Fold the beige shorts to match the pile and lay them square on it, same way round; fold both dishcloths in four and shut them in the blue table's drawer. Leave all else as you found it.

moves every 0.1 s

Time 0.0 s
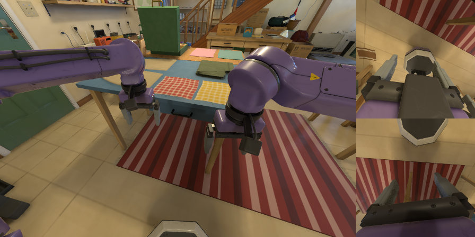C542 R536576303500600500400500504094e609528264 L470577334500600500600500496094e409522277 E502542

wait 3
Re501498501 Le499498501
hold
Re502495502 Le498494502
R500501500e502494502 L500501500e498493502
Re502492502 Le498491502
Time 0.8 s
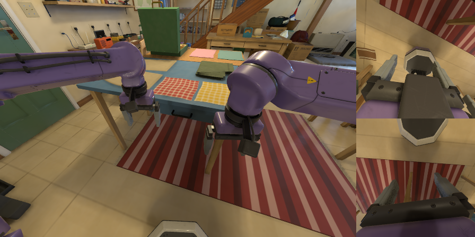C542 R536578303500600500400500504094e610529265 L470579334500600500600500496094e408522278 E502542

Re502491503 Le498491503
Re502490503 Le497490503
Re502489504 Le497489504
Re502488504 Le497488504
Re503487504 Le498487504
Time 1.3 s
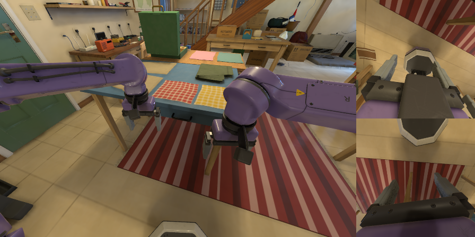C542 R535584303500600500400500504094e611531266 L470586334500600500600500496094e407524279 E502542

Re503486505 Le498485505
Re503485505 Le497484505
Re502484506 Le497484506
Re502483506 Le497483506
Re502482506 Le498482507
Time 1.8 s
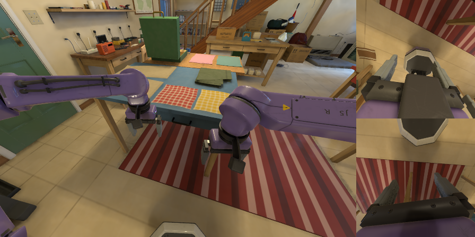C542 R535593303500600500400500504094e612533269 L470595334500600500600500496094e406526282 E502542

Re502482507 Le498481507
Re501481507 Le499481508
Re501481508 Le499481508
Re501481508 Le499481508
Re500481508 Le500481508
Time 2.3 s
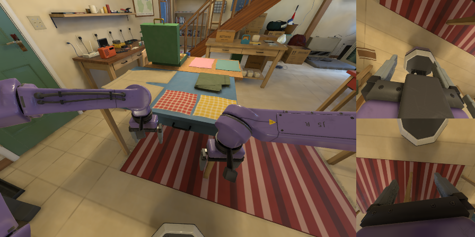C542 R536605303500600500400500504094e612537272 L470606334500600500600500496094e406530285 E502542

Re500481508 Le500482508
Re499481508 Le501482508
R500500500e499482508 Le501482508
Re499482509 Le501483508
Re499482509 Le501483509
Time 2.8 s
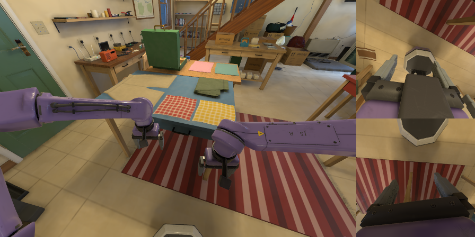C542 R536616303500600500400500504094e612540275 L470617334500600500600500496094e406533289 E502542

Re498481509 Le502482509
Re498481509 Le502482509
Re497482510 Le503483509
Re497483510 Le503484509
Re497483510 Le503484509
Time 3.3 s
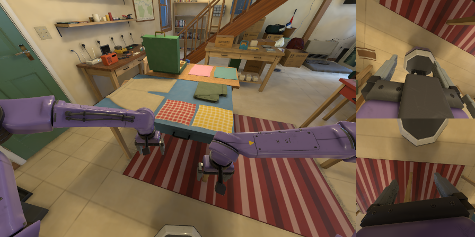C542 R536627303500600500400500504094e610543280 L470629334500600500600500496094e407537293 E502542

Re497483510 Le503484509
Re496483510 Le504484509
Re496483510 Le504484509
Re496483510 Le504485509
Re496484510 Le504485509
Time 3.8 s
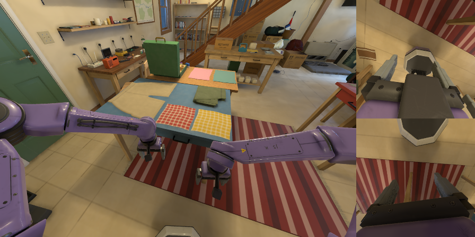C542 R536638303500600500400500504094e609547284 L470640334500600500600500496094e409541297 E502542

R500499499e495485510 Le504485509
Re495485510 Le505486509
Re495485510 Le505486509
Re495487509 Le504488508
Re496489508 Le504489507
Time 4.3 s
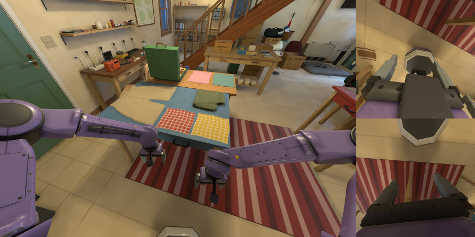C542 R536648303500600500400500504094e606551289 L470650334500600500600500496094e411545301 E502542

Re496491507 L500499500e503491506
R500499500e497492506 Le503492505
Re497493505 Le503493504
Re497494504 Le503494503
Re498495503 Le502495503
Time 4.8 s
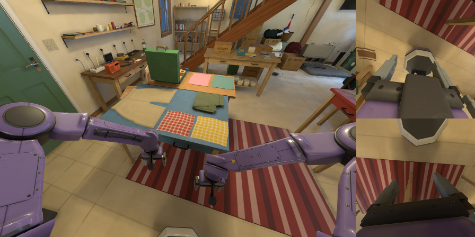C542 R536656303500600500400500504094e605555291 L470657334500600500600500496094e413550303 E502542

R500499500
Re499496502 Le501496502
L500499499
hold
hold
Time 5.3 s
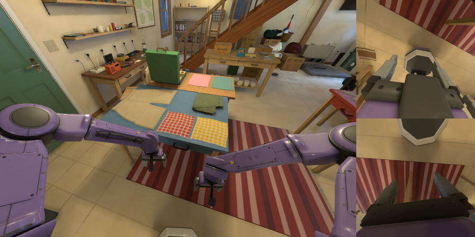C542 R536658303500600500400500504094e604556292 L470660334500600500600500496094e413551304 E502542

hold
hold
E499509
E497532
E495562
E493584
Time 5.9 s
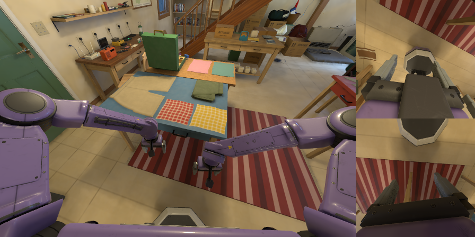C550 R535656305500600500400500503094e604554295 L469657336500600500600500497094e413549304 E501550

E493586
E494566
hold
hold
hold
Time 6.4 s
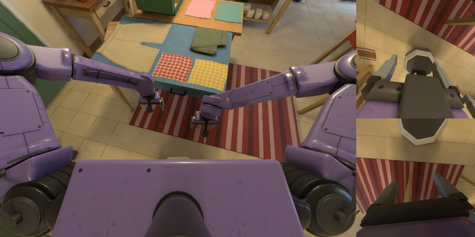C566 R533652310500600500400500501094e602550302 L467654339500600500600500500094e411545306 E500566

hold
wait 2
R502497501500503500500 L498498500500503500500
R505495503501507501500 L495495500501507501500
R509491506502512502500 L491491500502512501500
R513489508502515502496 L488487500502516502496
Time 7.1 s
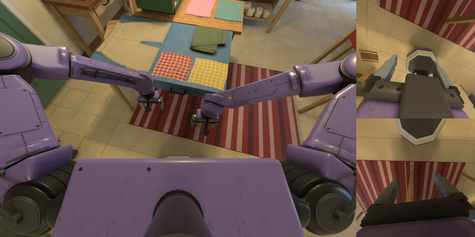C566 R535651311499600501400499507094e605550300 L465652339499600501600501493094e410544305 E500566

R516486510503519502500 L485484501503519502500
R517484510503521502500 L484483500503521503500
R517483511503523503500 L483483501503522503500e482495487
R517483511503523503497 L483483500503523503497e480497486
R517484511503523503500 L483482501503523503500e480498485
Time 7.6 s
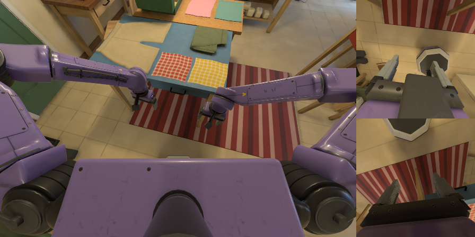C566 R542645316496600506407494537087e614549291 L459646339497600506593505463087e402542300 E500566

R517484511503523502500 L483483501503523504500e480497484
R517484511503523502500 L483483502503523504500
R517484511503523502497 L484483501503523503497
R516484511504523503500 L484483502503523503500
R516484511504523503500 L484484501503523503500
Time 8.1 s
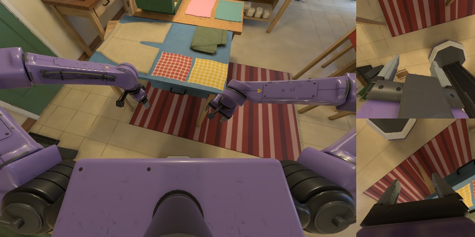C566 R549638320495599512426488566084e622550281 L451638340496599512574511434084e394541293 E500566

R516484511504523503500 L484484502503523503500
R516485511503523502496 L485484501503523503496e480505481
R515485511503523502500 L485484502504523503500e481507481
R515485511503523502500 L485484502504523503500e481508480
R515484511503523503500 L485485502503523503500e483508480
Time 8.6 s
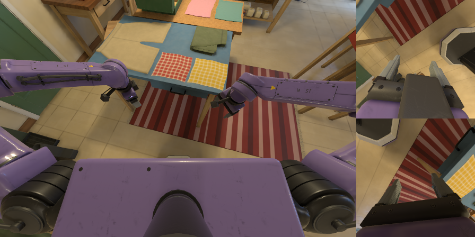C566 R556631325496598519453482586080e626552274 L445632341497598519547518413080e385543284 E500566

R515485510503523503497 L486484502503523504497e484509481
R515485510503523503500 L487485502503522504500
R514485511503523502500 L487484503504522503500
R513485511503523502500 L487485502503523503500
R513485511504523503497 L488485502503523503497
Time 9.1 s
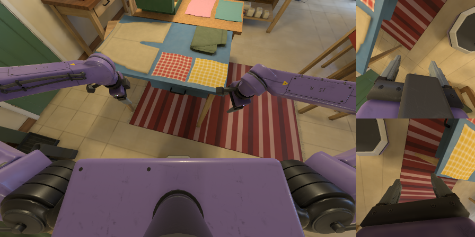C566 R561625329499597523482477596077e629553269 L439625342499597524518524404077e378547276 E500566

R513485510504523505500 L488486502503522506500
R513486510505522507500 L488485503505521508500
R513486510505521509500 L489485503505521509500
R513486510505520510500 L489485503505521510500
R513486510505520510500 L489486503505520510500
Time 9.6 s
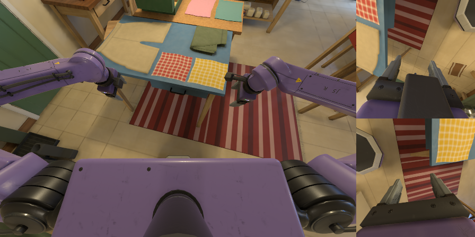C566 R567618334498595531520471593074e632557263 L434618343499595530480529407074e374550270 E500566

R512486510506520510497 L488486503506520510497
R512486510506521510500 L488486504506520510500
R512486510506521510500 L489486504506521510500
R512486510505521510500 L489486504505521511500
R511487510505520509497 L490487504505520511497
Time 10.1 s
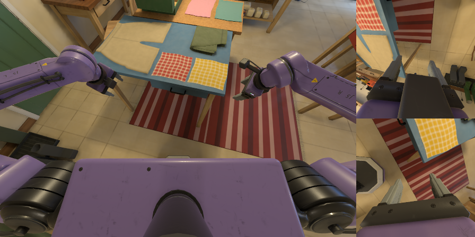C566 R573612338494592540552469580071e634564256 L429612344495592539448532421071e372554265 E500566

R511487510505520509500 L490487504505520510500
R511487510506520510500 L490487505506520510500
R511486510506521510500 L490487505506520510500
R511486509506521510500 L490486505506520510500
R511487509505521510500 L490487505505520510500
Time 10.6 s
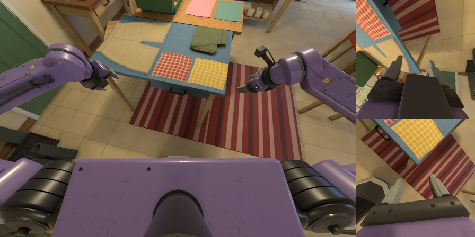C566 R577606342495587549577473557068e635567253 L425606346495587549423528443068e369559259 E500566

R511487509505520510497 L490487505505521510497
R510487510506520510500 L491488505505521510500
R510487509506520510500 L491487506506521510500
R509488509506521510500 L491487506506520510500
R509488509505521510500 L492487506506520510500
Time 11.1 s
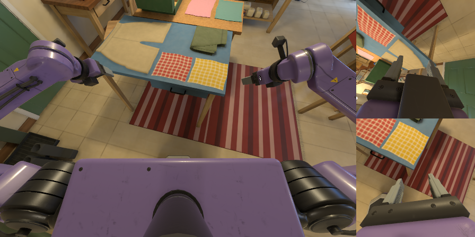C566 R582601346498582557594483529065e635569251 L421601349499583556406518472065e368566254 E500566

R509488509505521510500 L492488506506520510500
R509487509505520509497 L492488506506520510497
R508488509505519509500 L493489506505519510500
R507489508505517508500 L494490505505517509500
R506492506504514507500 L496492504504514507500
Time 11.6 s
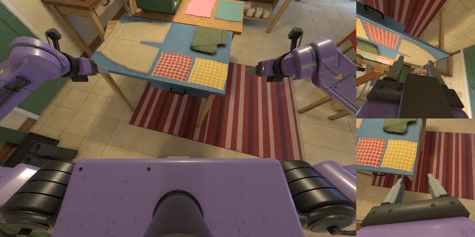C566 R586596350504578562600495499062e635568252 L418596351504578562400505501062e367571251 E500566

R505494505503511505500 L496494503503511505500
hold
R501498501501503501500
hold
hold
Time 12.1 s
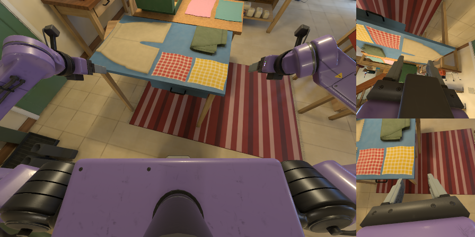C566 R587594351507576564599500489062e635567252 L417595352507577564401500511062e367573250 E500566

hold
B501500505
B503500513
L500500501 B506500524
L499500501 B509500534
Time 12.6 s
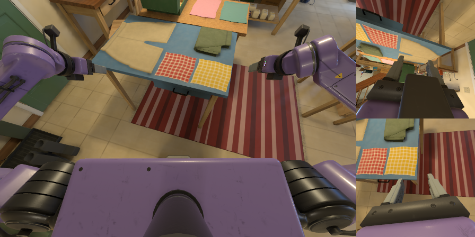C566 R587594351507576564599500489062e635567252 L417594352507576564401500511062e367573250 E500566

R499501502 B511500544
B513501553
R498500501 L499500499 B515501561
B517501567
B519501572
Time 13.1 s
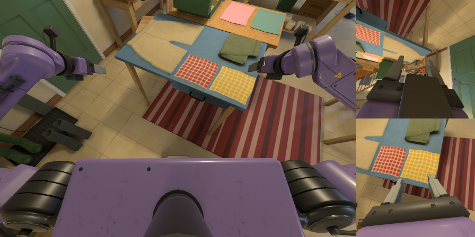C566 R586594352507576564599500489062e635567248 L417594352507577564401500511062e368573252 E500566

L499501500 B520501578
B521502583
B522502586
R499499500 B522502587
L499500500 B522502586
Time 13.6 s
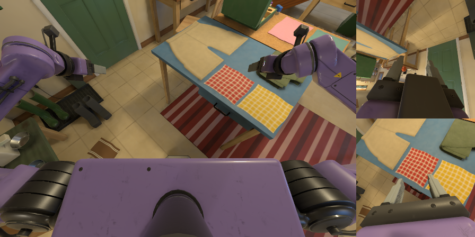C566 R586594351507577564599500489062e636566247 L416595352507577564401500511062e368574252 E500566

B522502586
B521502583
B520502580
B519502575
B518501569
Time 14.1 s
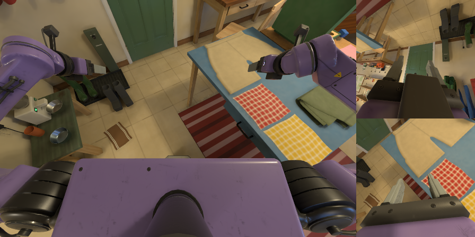C566 R586594352507577564599500489062e636566248 L416595352507577564401500511062e368574251 E500566

B516501562
R501500499 B514501556
B512501549
B510501539
L501499500 B507501528
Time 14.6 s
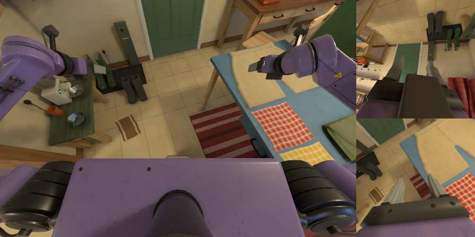C566 R586594351507577564599500489062e635566250 L416595352507577564401500511062e368574250 E500566

R501500499 B505500518
L502499500
R502500498 L502500500 B505500503
B514500500
B526500500
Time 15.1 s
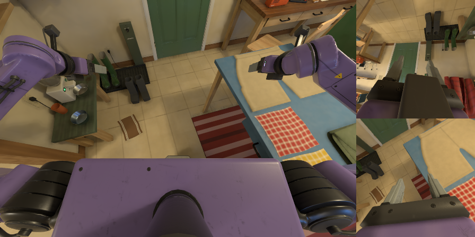C566 R587594352507576565599500489062e635567252 L417594353507576564401500511062e367573250 E500566

B538500498
B548500498
L500501503 B556500498
B563500499
B568500499
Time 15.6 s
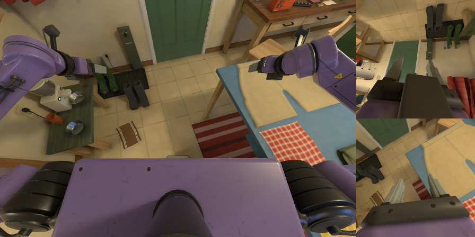C566 R587594351507576564599500489062e635567252 L417594352507576564401500511062e367573250 E500566

B571500499
B572500499
B571500499
B567500500
B562500500
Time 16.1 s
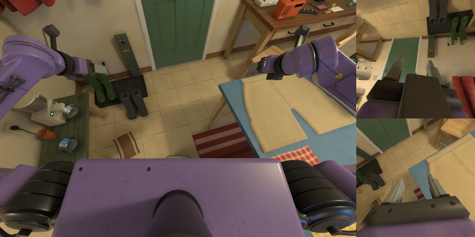C566 R587595351507577564599500489062e635567248 L417595352507577564401500511062e367573246 E500566

B555500500
B547500500
B537500500
B525500500
B513500500
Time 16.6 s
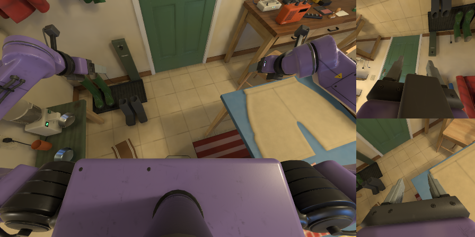C566 R587595351507577564599500489062e635567250 L417595352507577564401500511062e367573248 E500566

B505500498
B503500493
B504500484
B507500474
R501501502 L501501503 B510500465
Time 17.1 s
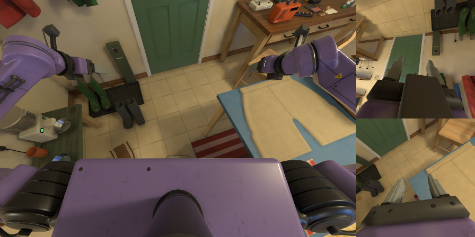C566 R587594351507576564599500489062e635567253 L417594352507576564401500511062e367573248 E500566

B513500456
R502500499 L502500501 B515499448
B517499440
B519499434
B521499428
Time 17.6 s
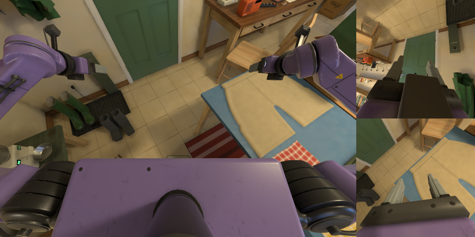C566 R587594351507576564599500489062e635568254 L417594353507577564401500511062e367572246 E500566

L501500501500501500500 B523498422
R501500500 B524498417
B525498415
B525498413
B526498411
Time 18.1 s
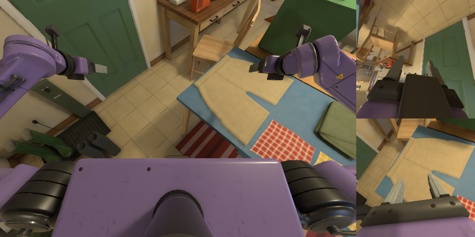C566 R587594351507576564599500489062e634568254 L417595353508577564401500512062e367572244 E500566

B526498410
B526498410
B527498411
R510511509499501501500 B526498414
R512511510 B525498418
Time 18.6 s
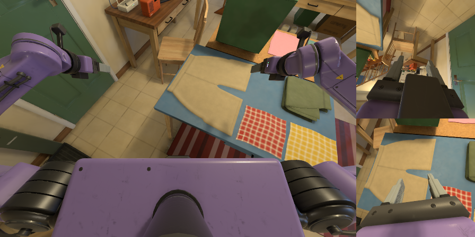C566 R593595352508577564599499489062e643570253 L423596354508577564401501512062e375569248 E500566

B523498421
B520498427
B518498433
B516498441
L501501504 B515499448
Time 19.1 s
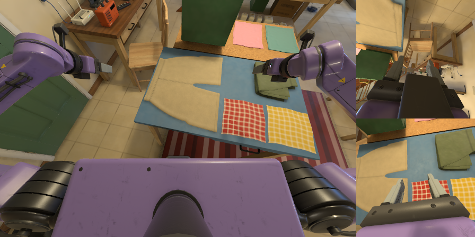C565 R592595354506576565599502488062e636573256 L422593355507576565401499512062e368568256 E500566

R491501510499499499500 B515499454
B512499464
R476499513 L478515512 B509499474
L488506502 B505499483
R501499498 L504496496501500501500 B502500492
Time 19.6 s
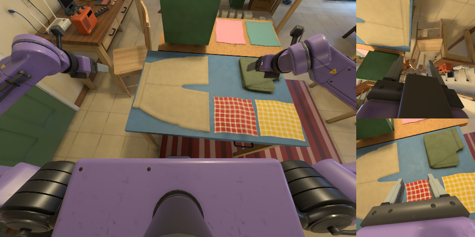C565 R588594356508576564599499489062e638565260 L418596357508576564401501511062e371570257 E500566

hold
L507499503
hold
hold
hold
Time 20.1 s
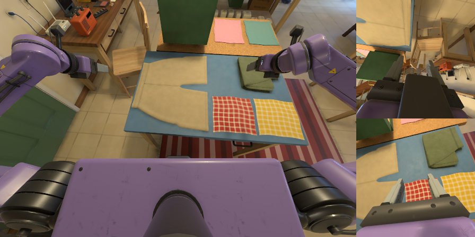C565 R587595356507576564599500489062e636565260 L417596357507576564401500511062e369570258 E500566

R503502502
hold
hold
hold
hold
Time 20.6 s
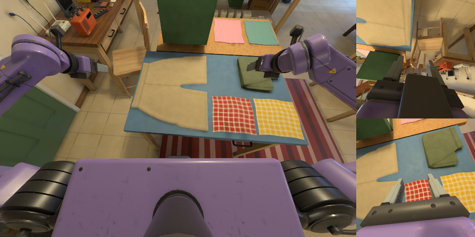C565 R587595357507576564599500489062e635565261 L417595357507576564401499511062e368570258 E500566

hold
hold
B502500500
L500502503 B512500501
B528500503
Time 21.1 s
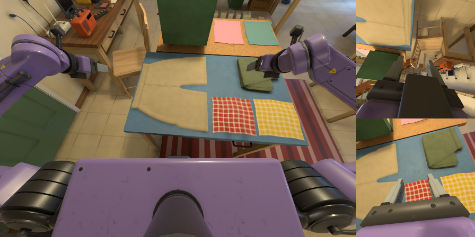C565 R587595357507576564599500489062e634565262 L417595358507576565401499511062e367570259 E500566

B543500505
B551500507
B551500507
B542500506
B526500503
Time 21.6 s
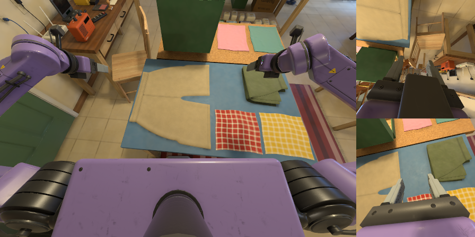C566 R587596356507577564599500489062e635565257 L417596357507577564401500511062e367570255 E500566

hold
hold
hold
hold
hold
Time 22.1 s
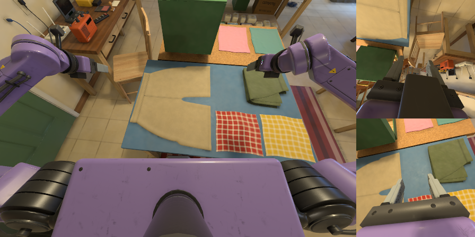C565 R587595357507576564599500489062e635565261 L417595357507576564401499511062e367570258 E500566

hold
hold
hold
hold
hold
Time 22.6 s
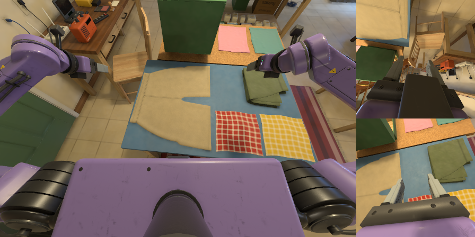C565 R587595357507576564599500489062e635565261 L417595358507576564401499511062e367570258 E500566

hold
R499505503 L501505503
R499510502e502521489 L501510503e499525490
R499518502e502529489 L501518503e499533490
R500526503e502538489 L501526503e499541490
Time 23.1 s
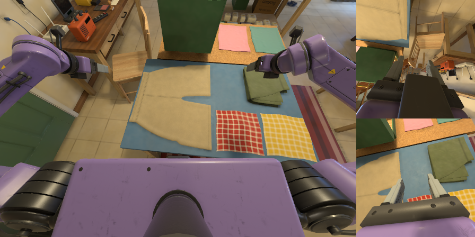C565 R587595357507576564599500489062e635564261 L417595358507576564401499511062e367569258 E500566

R500532503e503541489 L501532503e499545489
R500534503e503542488 L501535503e499546488
R499532503e502540489 L501532503e499544489
R499531503e502540489 L501531502e499544489
R499529503e502539489 L501530502e499544490
